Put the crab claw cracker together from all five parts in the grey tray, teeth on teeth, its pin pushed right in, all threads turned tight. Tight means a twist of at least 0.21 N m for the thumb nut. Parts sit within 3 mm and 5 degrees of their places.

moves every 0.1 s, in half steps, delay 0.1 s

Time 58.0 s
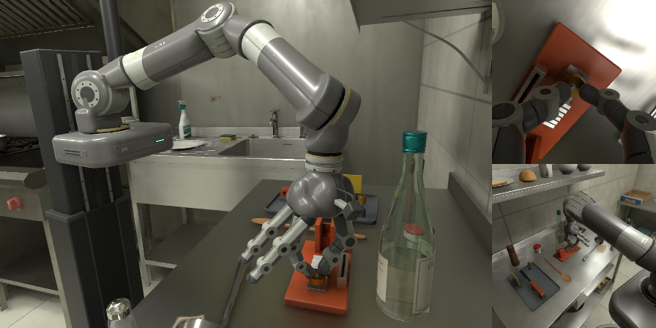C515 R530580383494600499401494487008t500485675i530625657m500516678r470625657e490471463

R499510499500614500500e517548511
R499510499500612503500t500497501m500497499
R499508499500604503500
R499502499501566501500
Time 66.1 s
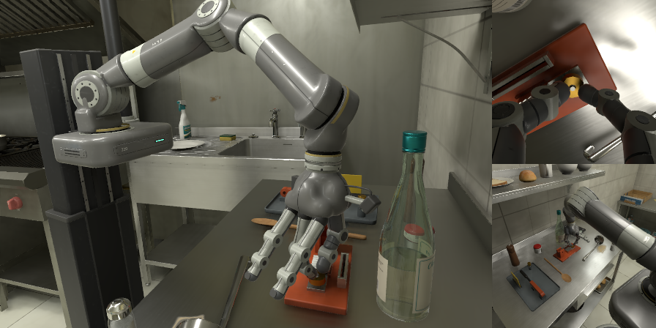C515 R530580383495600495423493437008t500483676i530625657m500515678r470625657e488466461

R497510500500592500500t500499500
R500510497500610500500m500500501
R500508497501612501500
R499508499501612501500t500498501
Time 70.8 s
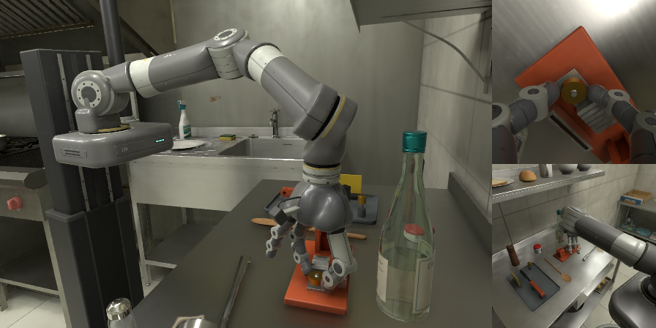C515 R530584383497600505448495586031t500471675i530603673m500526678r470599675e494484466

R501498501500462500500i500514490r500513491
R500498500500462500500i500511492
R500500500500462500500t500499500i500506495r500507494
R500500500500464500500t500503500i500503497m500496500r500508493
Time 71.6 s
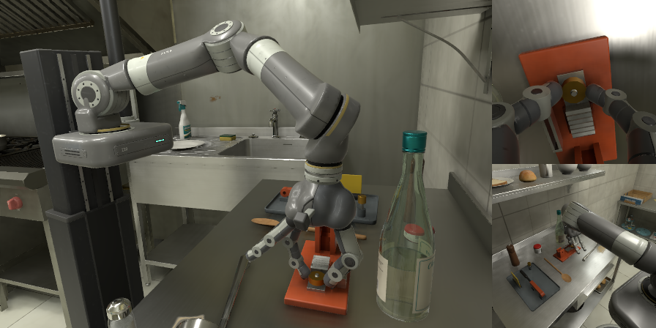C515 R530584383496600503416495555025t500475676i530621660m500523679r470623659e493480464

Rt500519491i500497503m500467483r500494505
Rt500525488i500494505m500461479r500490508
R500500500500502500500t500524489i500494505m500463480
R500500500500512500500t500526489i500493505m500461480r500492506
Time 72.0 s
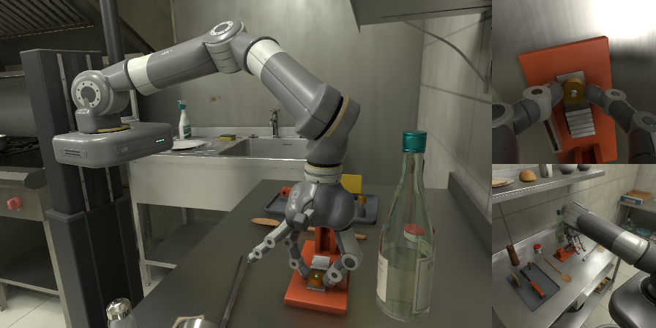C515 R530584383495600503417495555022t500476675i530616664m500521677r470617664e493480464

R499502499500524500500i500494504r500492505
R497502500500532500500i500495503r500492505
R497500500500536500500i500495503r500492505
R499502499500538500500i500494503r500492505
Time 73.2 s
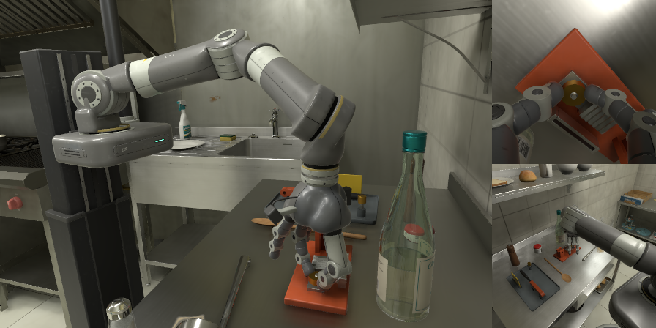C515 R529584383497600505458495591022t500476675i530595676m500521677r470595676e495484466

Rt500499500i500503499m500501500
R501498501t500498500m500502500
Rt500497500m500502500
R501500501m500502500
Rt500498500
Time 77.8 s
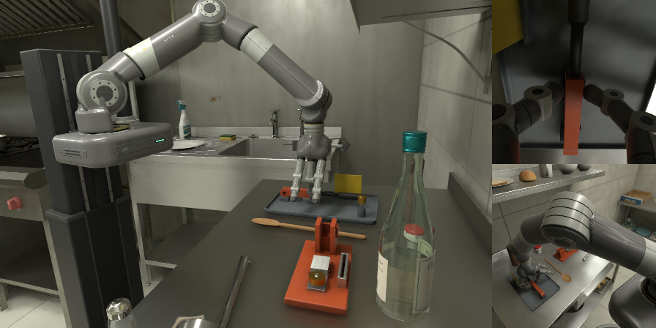C515 R549584492499600497462497408018t500478675i530625657m500519678r470625657e477455522

Rm500500501
Rt500504501m500501500
Rt500508497i500497503m500485494r500498501
R500494500t500517493i500493506m500469485r500495504
R499486499t500524488i500493506m500459477r500493506
R499472499t500524488i500492506r500492506
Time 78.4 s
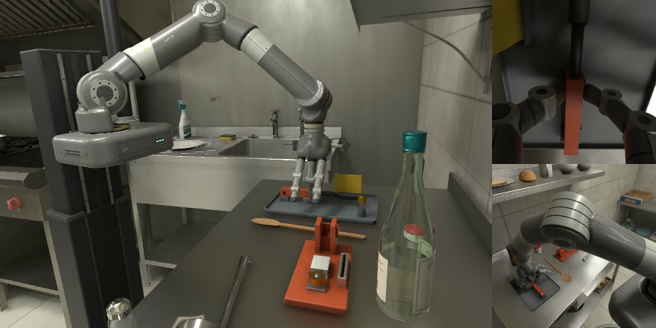C515 R549584492499600497462497408013t500480676i530622659m500517678r470622659e477454522

R499460496500502500500t500525487i500492506m500460477r500492506
R498448482500508500500t500525488i500492506r500492506
R495442465500516500500i500492505r500492505
R489442439500526500500i500492505r500492505
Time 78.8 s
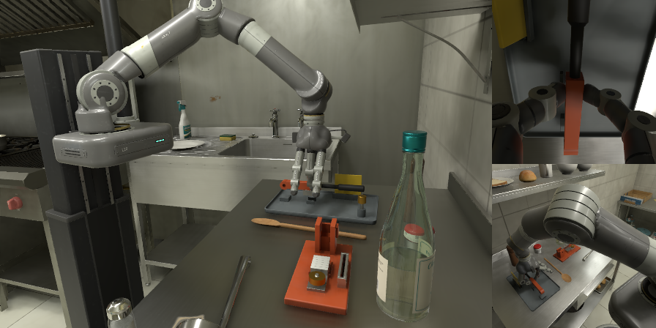C515 R549576490499600497459497409012t500481675i530612667m500517678r470613666e474450522

R488446418500534500500i500492505r500492505
R484450398501544501500i500492505r500492505
R483454386500550500500i500493504r500492504
R481462379500552500500e515500464
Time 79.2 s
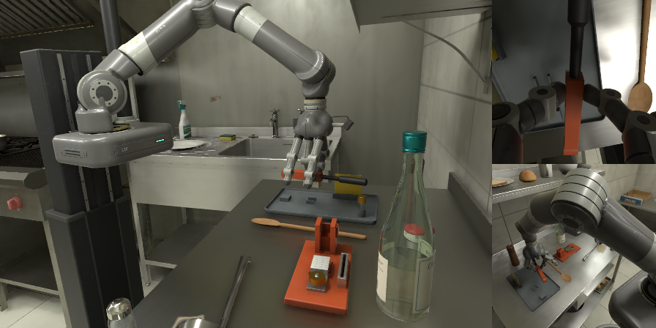C515 R546564473498600497437497423012t500481675i530602673m500517678r470603673e473445515

R481470379500552500500
R481476379500554500500r500497501
R480482377500554500500
R480486374499554499500
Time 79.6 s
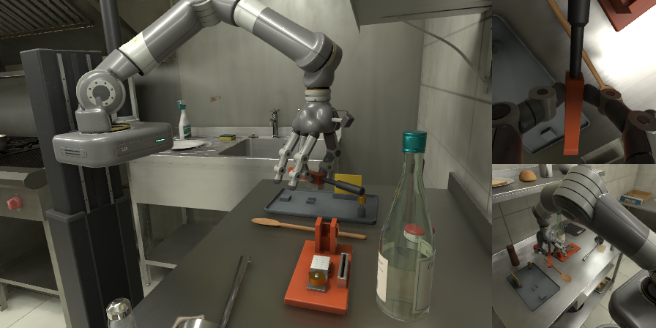C515 R542557446498600499411497455012t500481675i530598675m500517678r470597675e477446506

R480492374499554499500
R480500377499554499500
R480508377497552500500
R482518390499548501500
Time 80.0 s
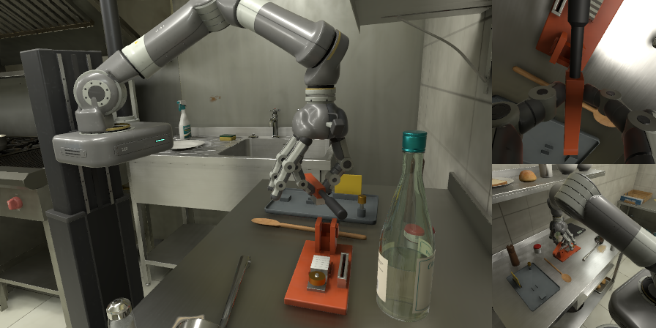C515 R538556418498600499400498496012t500481675i530598675m500517678r470595676e484452492

R483526405500542500500
R488528429499530499500
R492526453499520499500
R497520477499510499500
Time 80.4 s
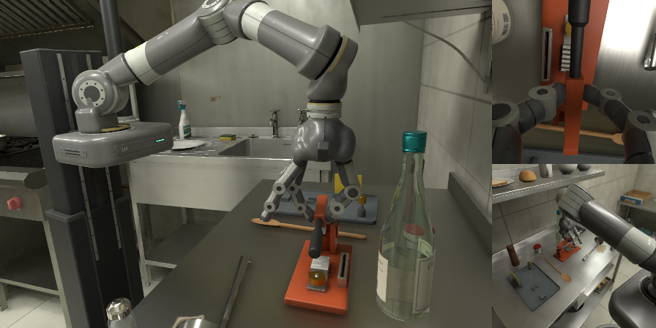C515 R534562396497600500404497528012t500481675i530598675m500517678r470595676e489462478

R498512493499504499500
R500504500
hold
hold
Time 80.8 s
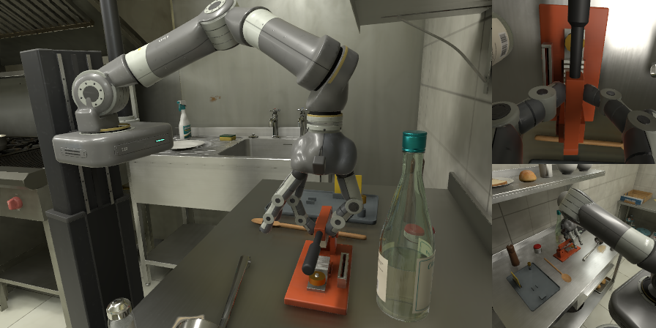C515 R534566393497600500406497534012t500481675i530598675m500517678r470595676e490465475

hold
R497498500
R497504500501500501500
R497508500
R499508499
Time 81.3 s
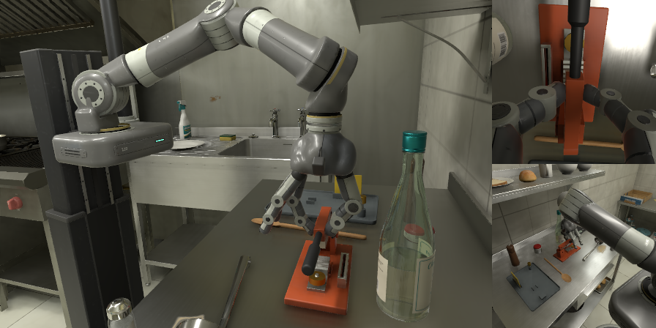C515 R533566393497600500406497533012t500481675i530598675m500517678r470595676e490465475

R500506500
R499506501
R499508501
R500508500
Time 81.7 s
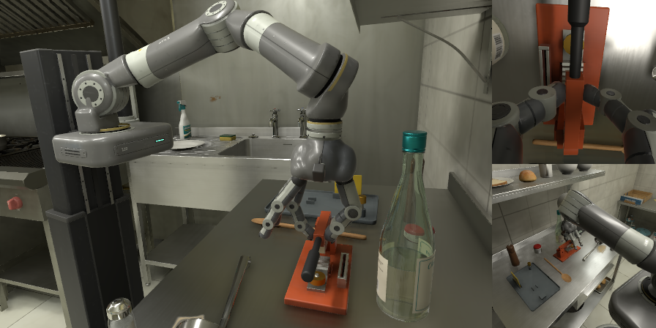C515 R533569393497600500406497533012t500481675i530598675m500517678r470595676e491466474

R500508500
R500508500
R500508500
R500508500
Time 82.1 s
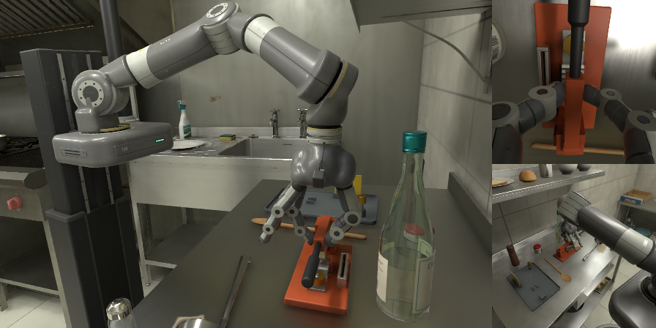C515 R533571393497600501406497533012t500481675i530598675m500517678r470595676e491468474

R499508501
R499506501
R500506500
R500508500
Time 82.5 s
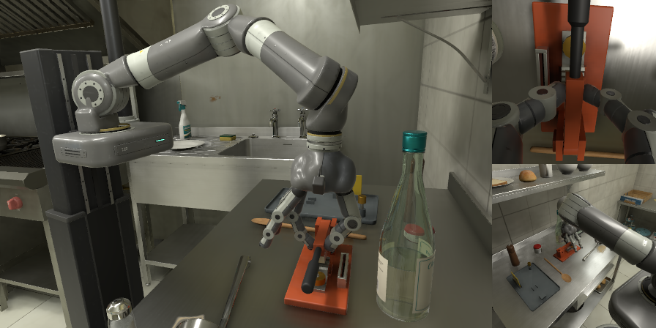C515 R533574393497600500406497533012t500481675i530598675m500517678r470595676e492469474

R500508500
R499506501
hold
hold
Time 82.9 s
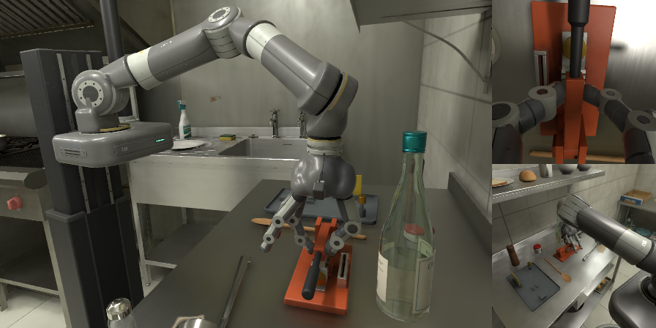C515 R533576393497600500406497533012t500481675i530598675m500517678r470595676e492470474

R500500500
hold
R500502500t500520491i500499500m500467484
Rt500508497m500487495
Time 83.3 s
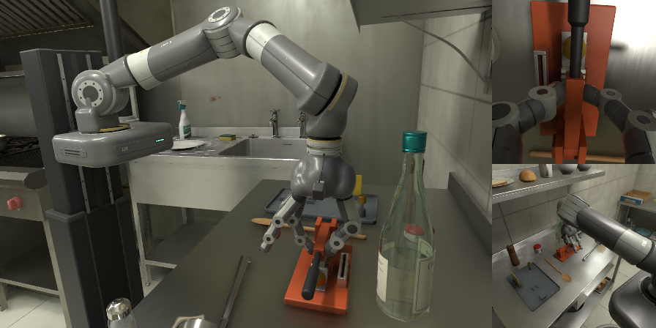C515 R533576393497600500406497533012t500481675i530598675m500517678r470595676e492470474

R499504499t500499500i500501500m500501500
Rt500498500i500501500m500502500
R500502500t500497500m500503500
R499500501t500496500m500503500
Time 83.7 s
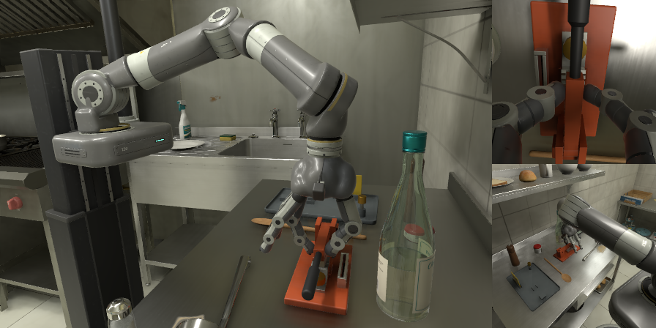C515 R533576393497600500406497533016t500479675i530599675m500519678r470595676e492470474

Rt500493500i500512493m500507500r500513493
Ri500515491m500505500r500517491
Rt500497500i500515490r500517490
Ri500512491r500515490
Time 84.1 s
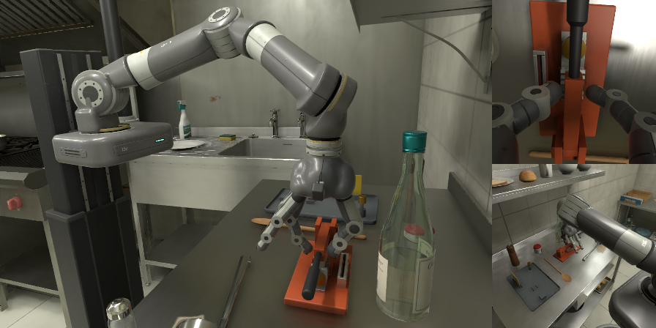C515 R533576393497600500406497533028t500473675i530608670m500524678r470605671e492470474

Ri500511491r500513490
Ri500509493
R500494500i500506495r500505495
R500486500500498500500
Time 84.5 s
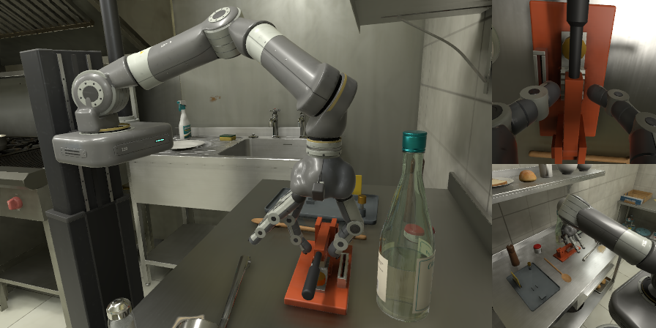C515 R533576393497600500406497533029t500472675i530622659m500525678r470622659e492470474

R501474501501496499500
R503464506501492496500t500496500m500504500r500501499e490476507
R507458515501478487500e483458514
R512456528503466480500
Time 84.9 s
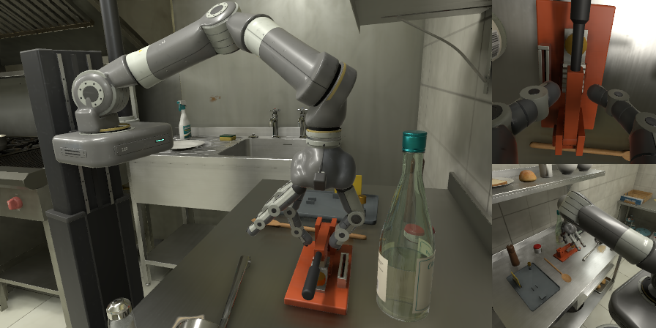C515 R534571394498600501405498530031t500472675i530624657m500526678r470624657e491467475

R516458535501452470500
R520462542498440462500
R523466548494434460500
R523468551491434461500
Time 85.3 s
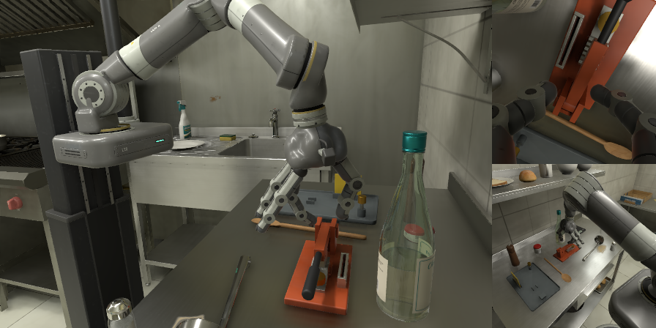C515 R539561403523597505404524487037t500468675i530625657m500529678r470624657e479445476

R525472549487434462500
R525476546485436463500
R525482549484438465500e461466471
R526484551481438465500e470478471
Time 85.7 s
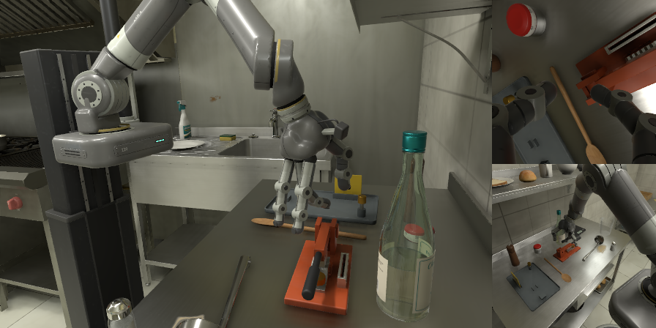C515 R545555414546588513433544440037t500468675i530625657m500529678r470624657e468434470

R528490549480438466500e478488468
R528498549480438466500e488498466
R530506552480438466500
R533514555478438468500
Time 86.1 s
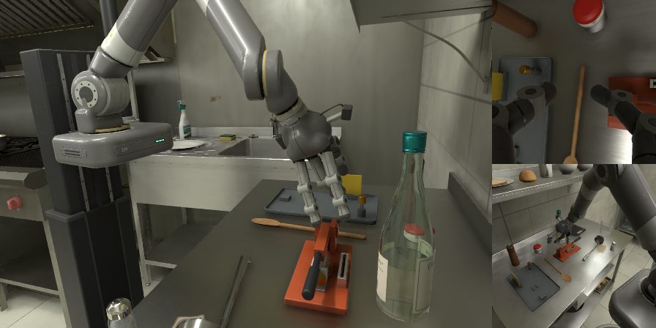C515 R551553424558578523475543413037t500468675i530625657m500529678r470624657e464432465

R535520556478438468500
R533526555478440468500
R532532553481440468500
R533536555483440469500
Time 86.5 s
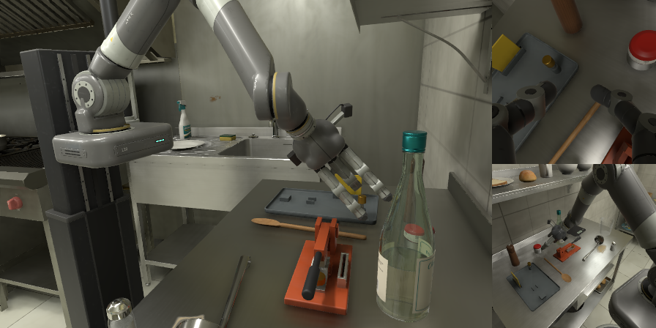C515 R558557437561569538528526408037t500468675i530625657m500529678r470624657e467437458

R533538552485444472500
R533540549488452475500
R529540542491464477500
R523536534496476485500e528546491
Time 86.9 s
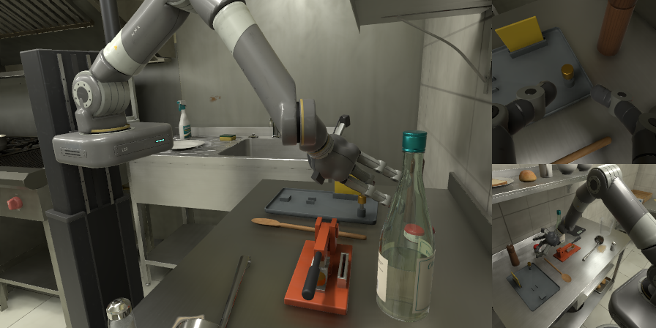C515 R566565450556562556568505427037t500468675i530625657m500529678r470624657e474449450

R517526525498486490500
R512520517
R504510507500500500500
R501502501
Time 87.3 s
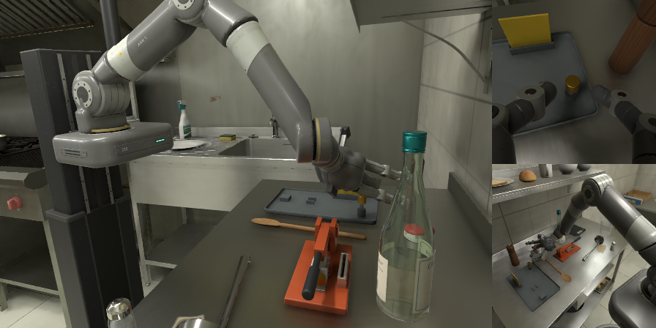C515 R570571456553559561577497436037t500468675i530625657m500529678r470624657e478456449

hold
hold
R503506503
R506512508
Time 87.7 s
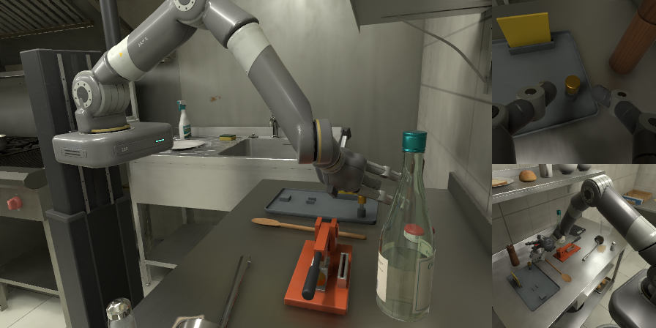C515 R571571456553559561577497436037t500468675i530625657m500529678r470624657e479457449

R510520513
R513526515
R512526517
R513520515
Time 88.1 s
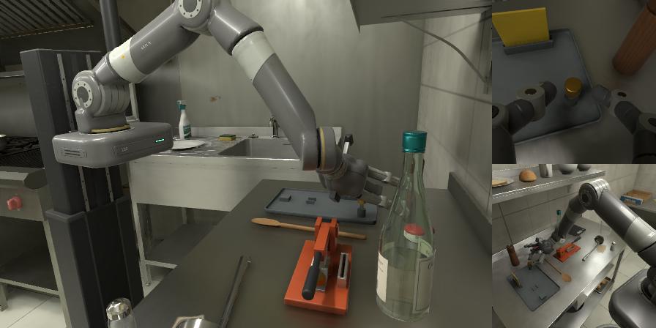C515 R573576459553559561577497436037t500468675i530625657m500529678r470624657e481460449

R509516511
R504510507t500503500m500496500
R503504503t500511500m500488500
R501502501m500488500
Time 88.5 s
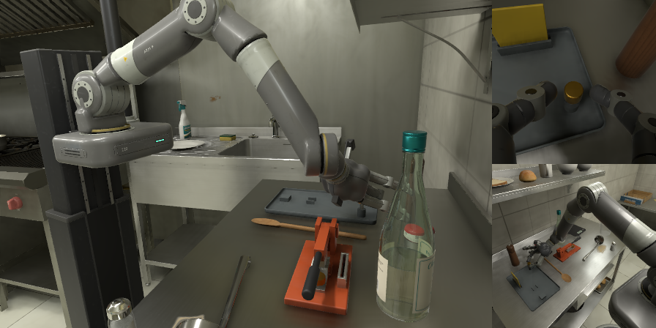C515 R575579461553559561577497436034t500470675i530625657m500527678r470624657e482463450

Rt500511501m500489500
Rt500504501m500494500
Rt500504498i500499501m500491496r500500501
Rt500513493i500495504m500476488r500497503
